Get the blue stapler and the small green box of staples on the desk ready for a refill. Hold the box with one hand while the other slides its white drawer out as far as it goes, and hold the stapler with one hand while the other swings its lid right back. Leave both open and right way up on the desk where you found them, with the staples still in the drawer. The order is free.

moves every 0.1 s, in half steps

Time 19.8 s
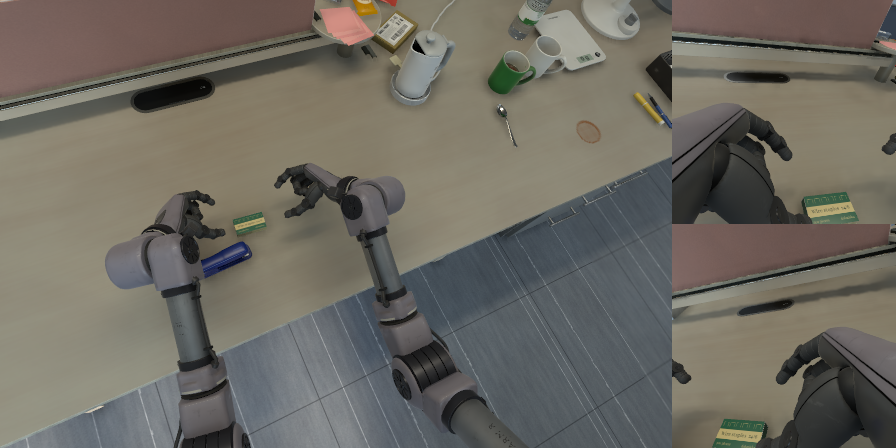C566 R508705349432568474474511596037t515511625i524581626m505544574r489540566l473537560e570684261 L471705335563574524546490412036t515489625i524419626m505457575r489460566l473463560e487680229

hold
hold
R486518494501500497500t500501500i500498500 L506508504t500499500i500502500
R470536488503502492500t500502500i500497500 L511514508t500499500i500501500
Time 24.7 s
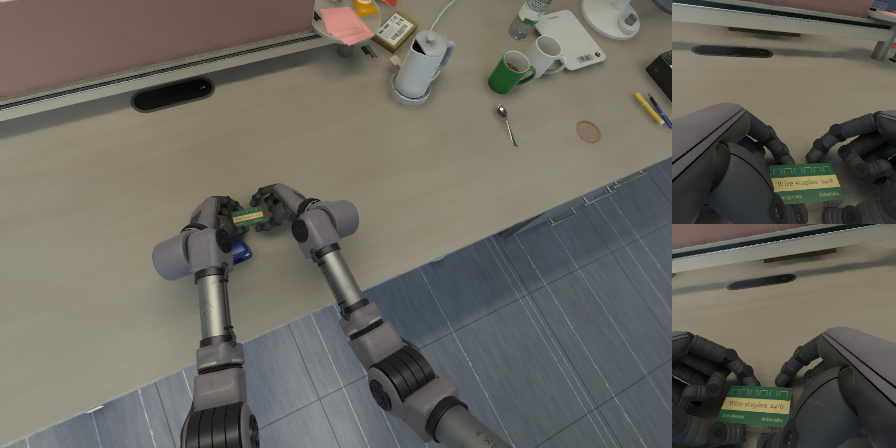C566 R494726348436574481482510598033t515514625i523579625m505544568r489541560l473539554e559681257 L483726344563574522544490411020t515479624i522431625m505456573r489460565l473462559e489672236

Rt500499500m500500506r500499506l500499505 Lt502480495i499518494m500500497r500500497
Rm500500504r500500505l500499504 Lt502479495i498519494m500500497r500500497l500500498
R503500501m500501503 Lm500500497r500500497l500500498
R518498505m500500502 Lt503480495m500500497r500500497l500500498
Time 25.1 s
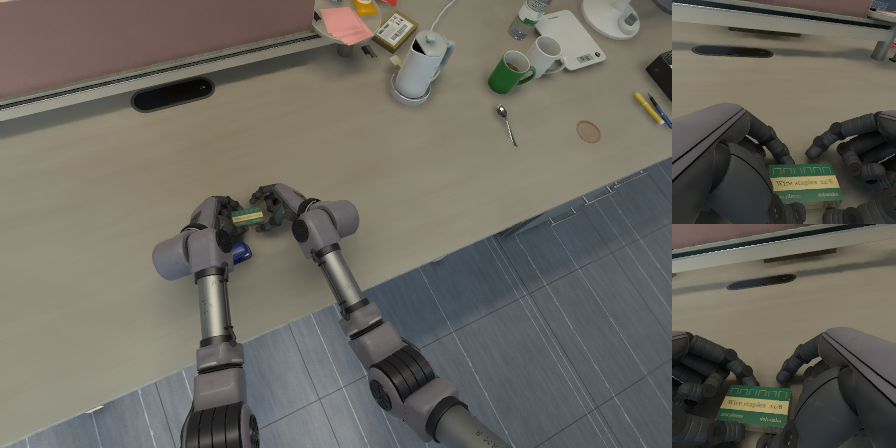C566 R494726348436574481482510598035t515514625i524583625m505544573r489540566l473537559e559681257 L483726344563574522544490411018t514478624i522432625m505456569r489460561l473462556e489672236

R536492509i500499500 L500498500m500500497r500500497l500500498
R543486501496500511500i500497500m500500501 L500492500503500492500
R538482486493498521500i500496500 L500486500506500481500m500500497r500499497l500499498
R529482468490496529500 L496486497507500479500
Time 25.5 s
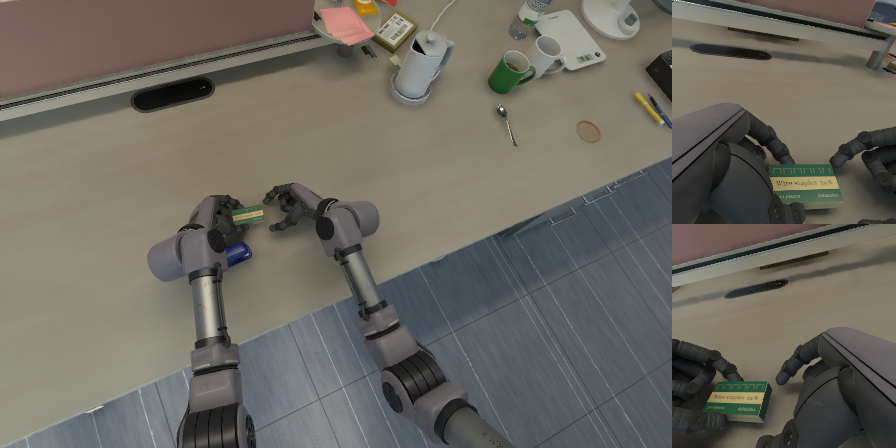C566 R502723347429567478481511597033t515514625i523580625m505544574r489540566l473537559e566686256 L484724344569568524543489410018t513477624i522432625m505456566r488459558l473462554e487672235

R516484461489496532500 L496486497506500481500t504481495m500500497l500499498
R499492471494498523500 Lm500499498r500499499l500499498
R486498485
R477502494
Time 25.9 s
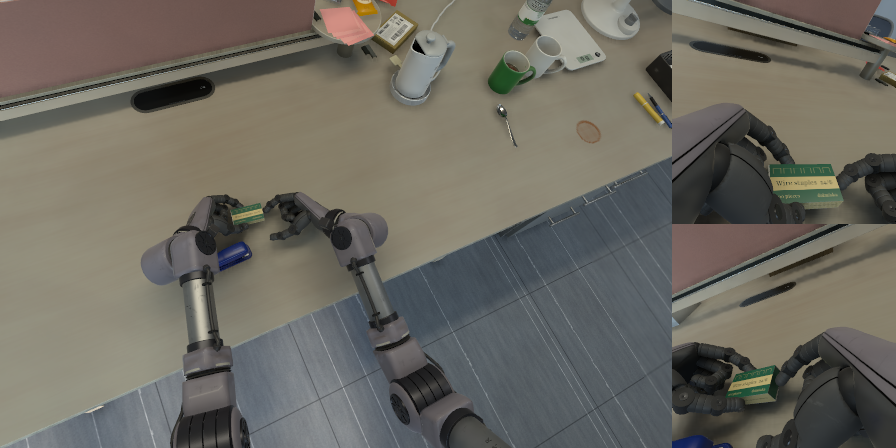C566 R502721341421556475478512597033t515514625i523579625m505544574r489540566l473537559e570691251 L483722344573564526542488410019t513477624i522432625m505455563r488458556l472461551e485673235

R477504494
R481504494 Lt505481496m500500499r500499499l500499499
R489502496 L503500501
R500500500
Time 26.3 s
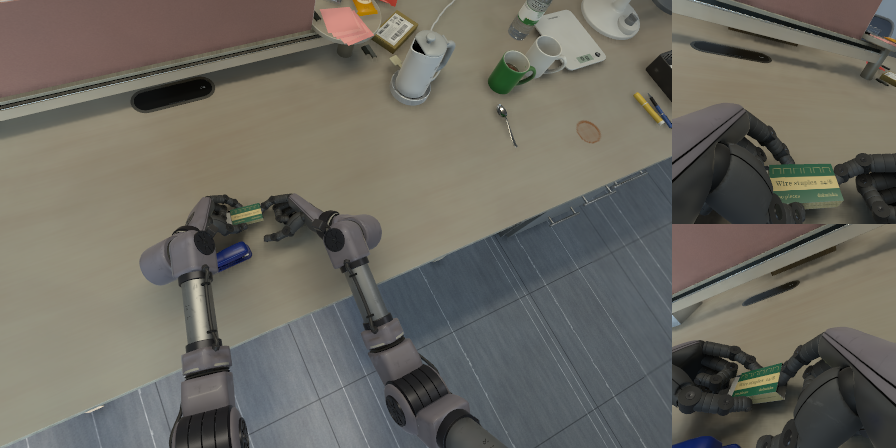C566 R499721340421556475478512597033t515514625i523579625m505544574r489540566l473537559e568690251 L483722344573564526542488410019t513477624i522432625m505455563r488457555l472460551e485673235

R511498504
R521498507
R528498511501500497500
R514502524504500485500 L500506500499500507500
